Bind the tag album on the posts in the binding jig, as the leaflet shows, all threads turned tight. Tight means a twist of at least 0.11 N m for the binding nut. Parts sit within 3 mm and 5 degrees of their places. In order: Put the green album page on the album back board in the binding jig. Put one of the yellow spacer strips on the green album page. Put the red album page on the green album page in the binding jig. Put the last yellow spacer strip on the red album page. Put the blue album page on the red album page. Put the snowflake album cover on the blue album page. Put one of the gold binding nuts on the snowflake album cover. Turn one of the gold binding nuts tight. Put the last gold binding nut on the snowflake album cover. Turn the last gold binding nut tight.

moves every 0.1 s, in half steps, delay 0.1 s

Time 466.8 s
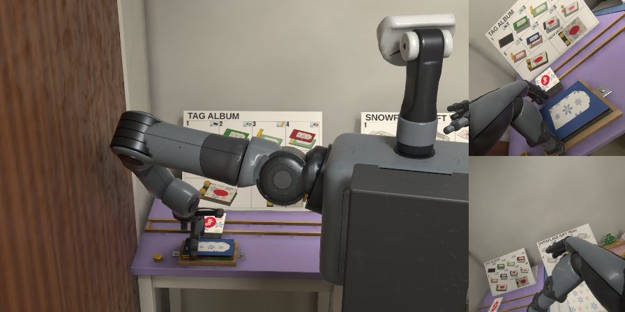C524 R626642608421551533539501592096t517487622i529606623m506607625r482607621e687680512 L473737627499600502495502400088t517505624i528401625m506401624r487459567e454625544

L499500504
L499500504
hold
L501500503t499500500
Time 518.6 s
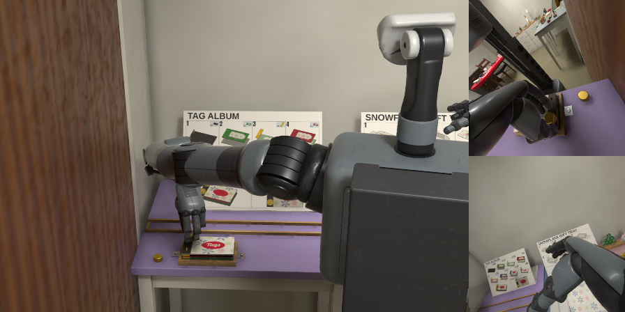C524 R626642607421551533539501592096t517487622i529606623m506607625r482607621e687679512 L467732633497600500464499593029t517476623i526430625m506430624r487460566e478655580

L500502500500516500500t500494500i499507500m500506500
L502500501500530500500t500496499i500502499m500502499r500500499
L502500501500552500500t501493498i500502499m500502499r500500497
L503500502497574501500t501490497i500503499m500504498
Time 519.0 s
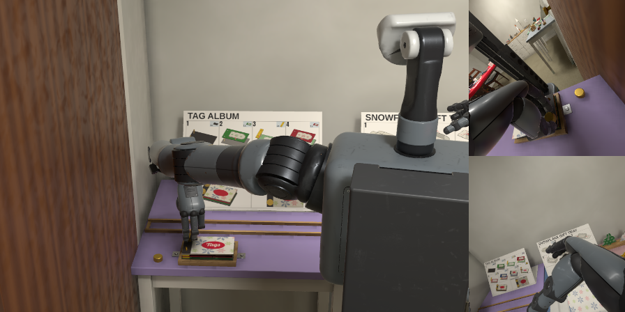C524 R626642608421551533539501592096t517487622i529606623m506607625r482607621e687679512 L467733633498600501487499599019t517470623i525435624m506435624r487460565e477654580

L503500502497594501500r500500497
L503502502497604501500i500505499m500505499r500500497
L502502501497610501500
L502502501498610499500r500500497
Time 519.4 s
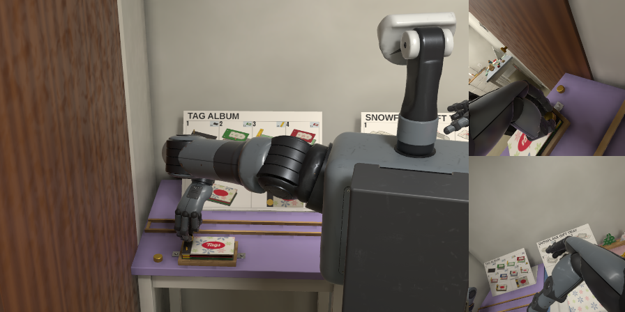C524 R626642607420551533539501592096t517487622i529606623m506607625r482607621e687679512 L468733634498600500558501581016t518468622i525436624m506435624r487460562e472647577

L503504499498610499500m500505498r500500497
L503504499498610499500t499496499i500503499m500503498
L501504498498610499500
L501504498498610499500m500503499r500499499
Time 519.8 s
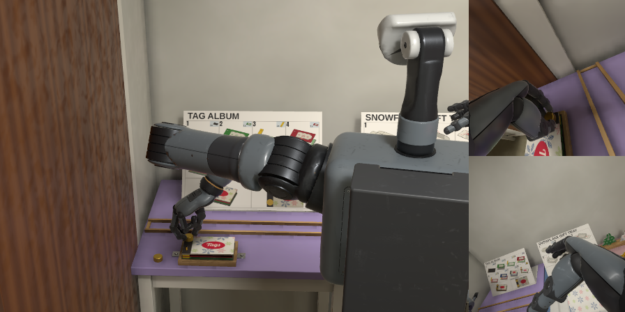C524 R626642607420551533539501592096t517487622i529606623m506607625r482607621e687680512 L468733634500600499599501512017t517469623i525436624m506435624r487460559e464637569

L499504497498610499500
L499504497501608498500
L498504496501608498500t500493498r500499500
L498504496499606497500
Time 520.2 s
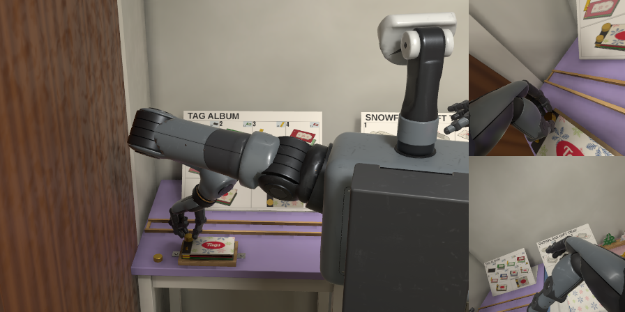C524 R626642607420551533539501592096t517487622i529606623m506607625r482607621e687680512 L469733633500600498576499435017t517469623i525436624m506435624r487459558e458625558

L498504496499586497500t500491498i500504499m500505499r500499499
L497504498501560498500
L497504501501532498500
hold
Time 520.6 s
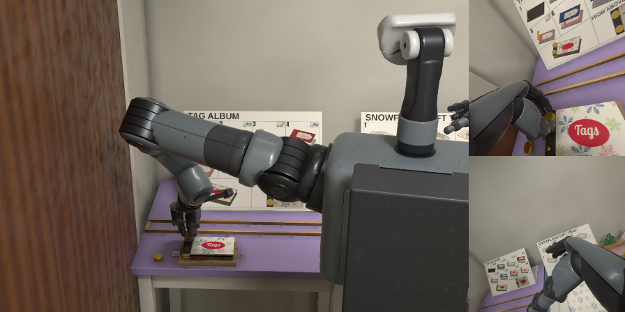C524 R626642607420551533539501592096t517487622i529606623m506607625r482607621e687680512 L469733632500600498536498407016t517468623i525436624m506435624r486458557e457620553

hold
hold
L496504502501482498500t500496499i500502499m500503499
L496502502500464500500t500499500i500499500m500501500
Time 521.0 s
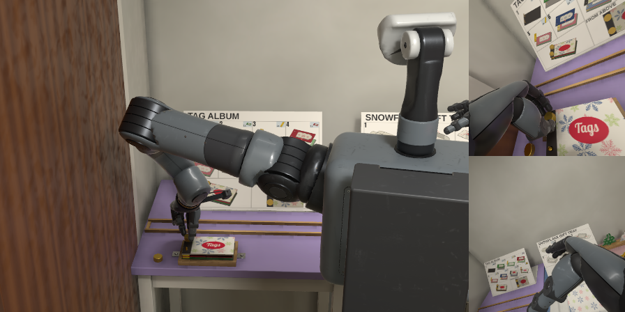C524 R626642607420551533539501592096t517487622i529606623m506607625r482607621e687679512 L469733632500600498539498408016t516468623i525436624m506435624r486458557e457620553

L496502502498440499500t500501500m500499500
L498500503500418500500t500502500i500498500m500498500
L499498504499400502500t500502500i500498500m500498500
L500498507501390503500t500503500i500497500m500497500e520552552
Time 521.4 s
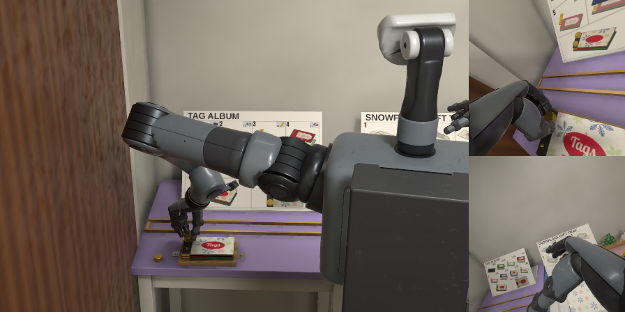C524 R626642607421551533539501592096t517487622i529606623m506607625r482607621e687679512 L469733633501600498581498442021t516470623i525433624m506433625r486458557e458626558

L499498504501386503500
L501496506501386503500t500503500i500499500r500500501
L501498503502386501500t501503500i500499500r500501504
L499498502502386501500r500502506
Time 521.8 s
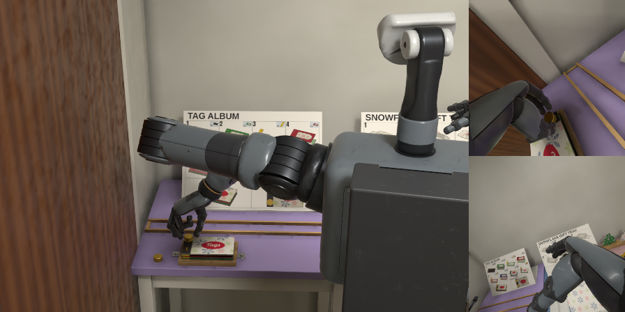C524 R626642608421551533539501592096t517487622i529606623m506607625r482607621e687679512 L468732634500600500598500521026t516473623i526431624m506430625r487458558e464638569

L499498502500388500500t501503501r500502507
L500500500500388500500r500501505
L500500500502390501500r500500503
L498502499502390501500i500499501r500500502
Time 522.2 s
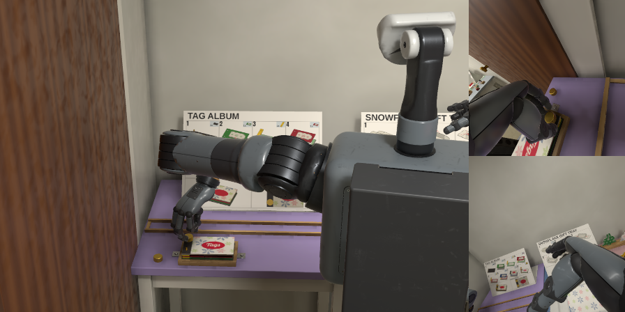C524 R626642608421551533539501592096t517487622i529606623m506607625r482607621e687679512 L468732634498600500550501587029t517476624i526431624m506430625r487460565e473648577

L498502496503390499500
L496502495503394499500
L495502497500414500500
L497502498500440500500
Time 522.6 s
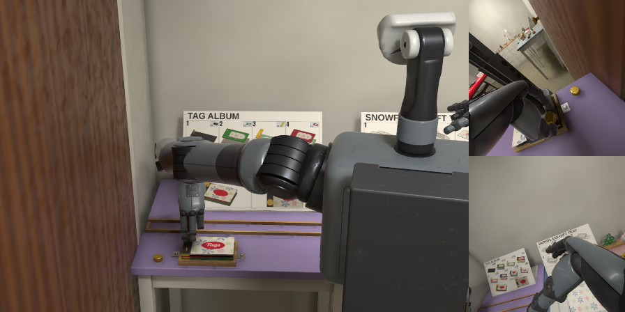C524 R626642607421551533539501592096t517487622i529606623m506607625r482607621e687679512 L467733633497600500476500597030t517476624i526430625m506430625r487460566e478654580

L500500500503468499500
hold
L500500500500500500500
L498500499
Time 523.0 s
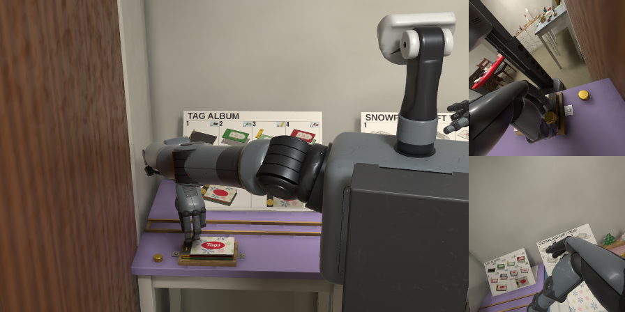C524 R626642607421551533539501592096t517487622i529606623m506607625r482607621e686679512 L467733633498600500463499593030t517476624i526430625m506430625r487460566e478655580

hold
Lt500496500i500505500m500503500
L501500498500504500500t500490500i499507500m500509500
L501500498500508500500t500489500m500511500
L500500500500516500500t500495500i499507500m500506500
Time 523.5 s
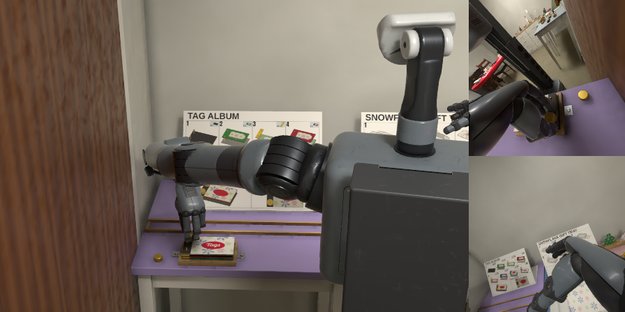C524 R626642607421551533539501592096t517487622i529606623m506607625r482607621e686679512 L467733633498600500465499594020t517471624i525434625m506435625r487460566e478655580

L499502502499530502500t500498499i500503499m500501499
L501502503499552502500t500493497i500505498m500503497r500500499
L502502504498574499500t501488496i500506498m500505497r500500497
L502502504498594499500t501487496
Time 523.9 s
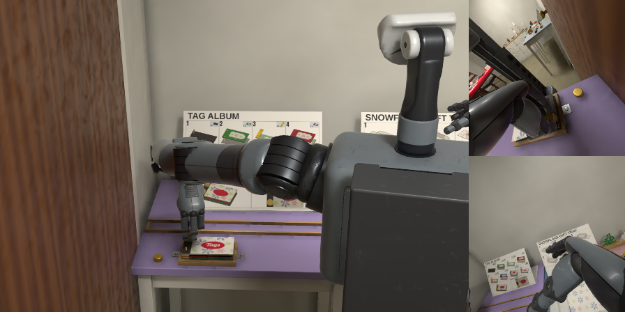C524 R626642607420551533539501592096t517487622i529606623m506607625r482607621e686679512 L467733633497600500494500600017t517470624i525436625m506436625r487460566e477652580

L503502502497604501500i499507498r500500497
L504504501497610501500t500490497r500500497
L504504501498610499500
L504504501498610499500m500506498r500500497
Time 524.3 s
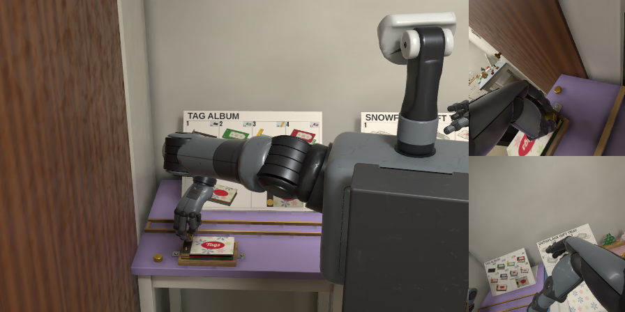C524 R626642607420551533539501592096t517487622i529606623m506607625r482607621e686679512 L468733634498600500566501575016t517469623i525436625m506436624r487460562e470645575

L503504499498610499500
L503504499498610499500r500500497
L503506499498610499500
L502506497498612499500
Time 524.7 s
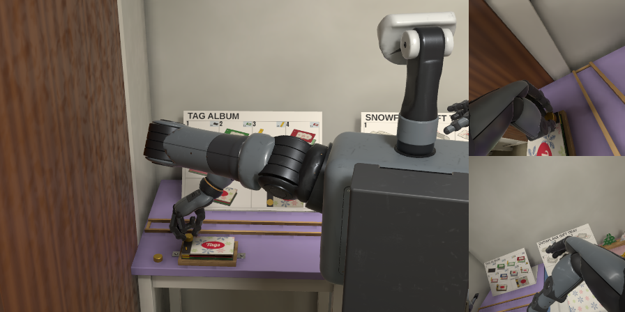C524 R626642607420551533539501592096t517487622i529606623m506607625r482607621e686679512 L468733633499600499600501503016t517469623i525437625m506436625r487460559e462634566

L502506497499612497500r500499499
L501506496499612497500
L501506496501606496500
L501506496501586496500r500499499
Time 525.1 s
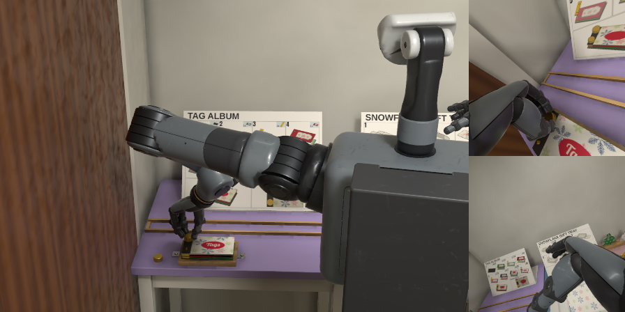C524 R626642607420551533539501592096t517487622i529606623m506607625r482607621e686679512 L469733633500600498569499428016t517469623i525436625m506436625r487459558e458623556

L499504497501562498500
L498504499501532498500
L498506499501510498500
hold
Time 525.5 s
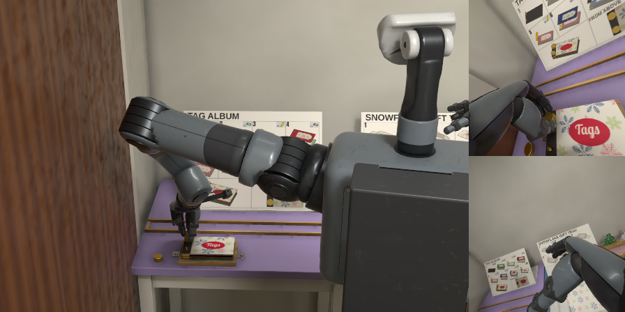C524 R626642607420551533539501592096t517487622i529606623m506607625r482607621e686679512 L469733632500600498537498407016t517469623i525437625m506436625r487458557e457620553

hold
L498504499498484499500t501493498i500505498m500505498r500499500
L500502500498466499500t500497500i500502500m500502500
L499500502500440500500t500501500i500499500m500499500r500501500
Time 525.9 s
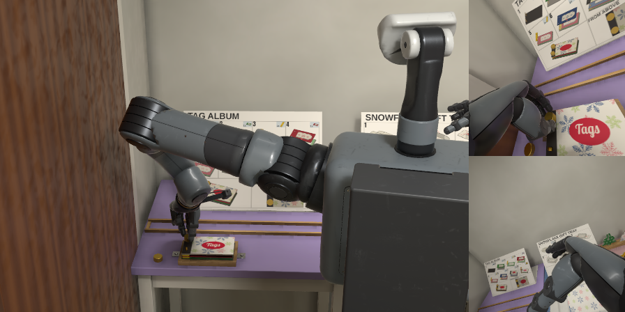C524 R626642607421551533539501592096t517487622i529606623m506607625r482607621e687679511 L469733632500600498543498410016t517469623i525436625m506436625r486458557e457621554

L501500503500418500500t500501500i500499500m500499500r500501500
L501500503500402500500t500502500i500498500m500498500
L499498504501392503500t500502500i500498500m500498500
L501498506501388503500t500505500i501494500m500495500r500500502
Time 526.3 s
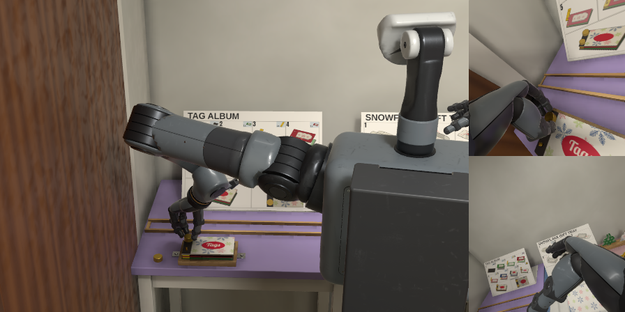C524 R626642607421551533539501592096t517487622i529606623m506607625r482607621e687679512 L468733633501600498587499451021t517471623i525434625m506434625r487458557e459629561

L502498504502386501500t500505500i500495500r500501505e533556559
L501498503502386501500i500497500r500502506
L499498502499386502500m500499500r500501506
L500500500500386500500r500500505
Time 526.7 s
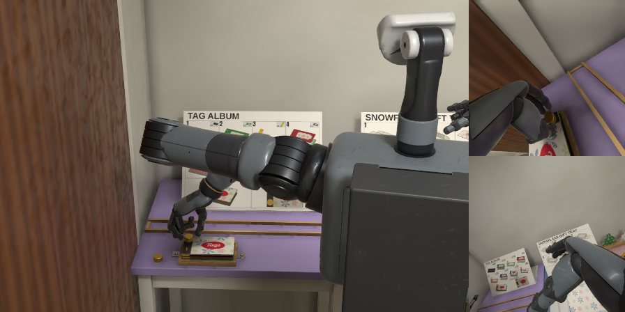C524 R626642608421551533539501592096t517487622i529606623m506607625r482607621e687679512 L468732634499600500595501531030t516476623i526430625m506430625r487460562e467641572

L500500500502388501500
L498500499502390501500r500500502
L497500498502392501500r500500501
L497502498503392499500
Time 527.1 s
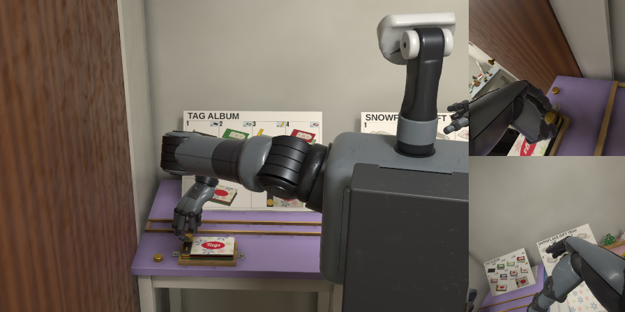C524 R626642608421551533539501592096t517487622i529606623m506607625r482607621e687679512 L468732634498600500540501591031t516477623i526430625m506430625r487460566e475650579

L497502498503394499500
L497502498502414501500
L498502496500440500500
L499502497501468498500
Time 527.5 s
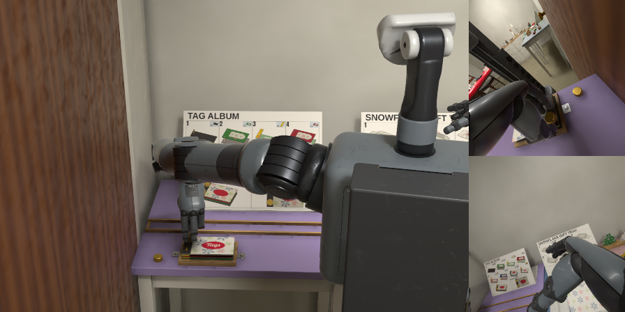C524 R626642608421551533539501592096t517487622i529606623m506607625r482607621e687679512 L468733633497600500472500596031t516477623i526430625m506430625r487460566e478655580

L498500499
hold
hold
L500500500500504500500t500498501i500504500m500504500
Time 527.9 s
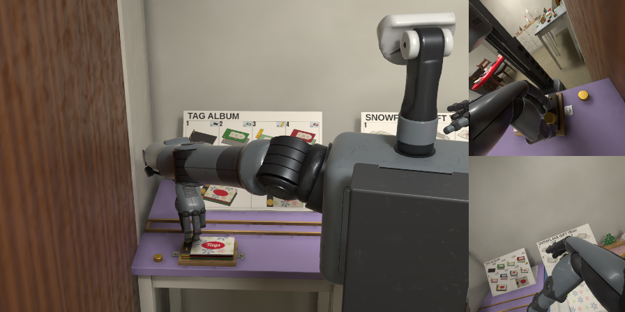C524 R626642607421551533539501592096t517487622i529606623m506607625r482607621e687679512 L467733633498600500463499593031t516477623i526430625m506430625r487460566e478655580

L500502500499508502500t500492501i499509500m500509500
L502500501499516502500t500493500i499507500m500506500
L502500501500530500500t501494499i500504499m500504499
L501500503500554500500t501492497i500504498m500504498r500500497
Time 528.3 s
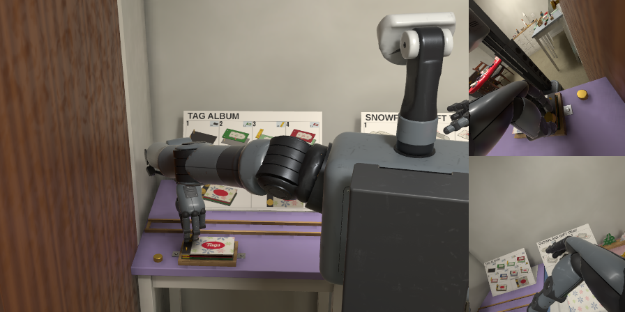C524 R626642607421551533539501592096t517487622i529606623m506607625r482607621e687679512 L467733633497600500472500596020t516472624i525436625m506435625r487460566e478654580

L502500504500574500500t501489496i500505498m500505497
L503500502497592501500t500490497
L503502502497604501500t500490498i499507499m500506498r500500497
L503500502497610501500
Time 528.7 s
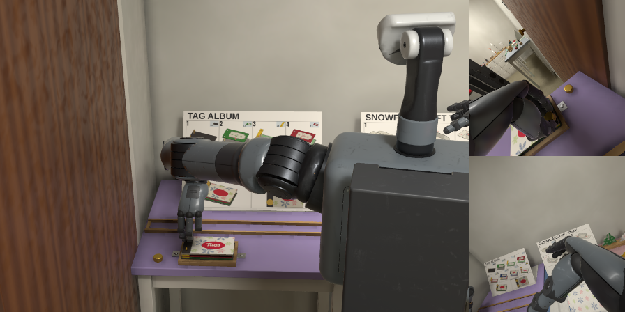C524 R626642608421551533539501592096t517487622i529606623m506607625r482607621e687679512 L468733633498600500530501595017t518469623i525436624m506436624r487460563e474649579

L504500501498610499500r500500497
L503502499498610499500r500500497
L503502499498612499500
L503502499498610499500t500491497r500499497
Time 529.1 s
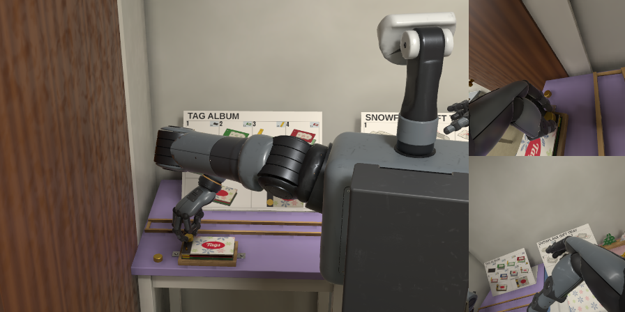C524 R626642607420551533539501592096t517487622i529606623m506607625r482607621e686679512 L468733634499600500591501542017t517470623i525437625m506436625r487460560e466639572

L501502498498608499500
L501502498498610499500
L501502496499610497500r500499499
L501502496499610497500
